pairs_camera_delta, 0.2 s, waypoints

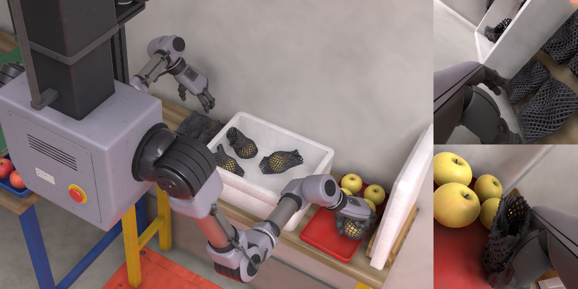R 390 234 1736, 12 78 61, 96 -24 13, 56, tips 15 10 124, 23 79 126, 5 82 125, -11 40 65, -27 38 59. L -68 -136 1996, 10 56 82, -85 -38 36, 82, tips 15 2 124, 25 -95 125, 5 -95 125, -11 -40 66, -27 -37 60. Base. Camera 1376, 3 -73 -69

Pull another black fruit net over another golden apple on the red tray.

R: position x=+0 y=+0 z=+0 grip=-15 thumb thumb_x=+1 thumb_y=+6 thumb_z=+0 index index_x=+0 index_y=-3 index_z=+0 middle middle_x=+0 middle_y=-3 middle_z=-1 ring ring_x=+0 ring_y=+0 ring_z=-2 little little_x=+0 little_y=+0 little_z=-2 | L: position x=+0 y=+0 z=+0 thumb thumb_x=+0 thumb_y=+0 thumb_z=-1 index index_x=+0 index_y=+0 index_z=+0 middle middle_x=+0 middle_y=+0 middle_z=+0 ring ring_x=+0 ring_y=+0 ring_z=+0 little little_x=+0 little_y=+0 little_z=-1 | base forward=+0 left=+0 turn_left=+0.0
